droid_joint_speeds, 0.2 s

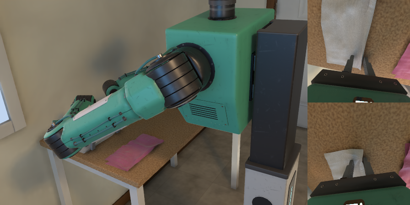R joints 57 24 -78 79 57 -79 -32, 636 -110 18, 9 -1 -100, -100 4 -9, 30. L joints 58 17 -79 74 56 -80 -36, 643 56 18, 9 1 -100, -100 4 -9, 31. Torso joints 727. Base. Camera -306 879 779, 52 -74 -43, -83 -55 -8

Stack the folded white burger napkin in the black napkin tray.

[0.01, -0.02, -0.01, -0.02, -0.02, -0.02, 0.01, 0.77, 0.00, 0.01, -0.01, 0.02, -0.04, 0.01, 0.03, 0.77, 0.000, 0.000, 0.000, 0.00]
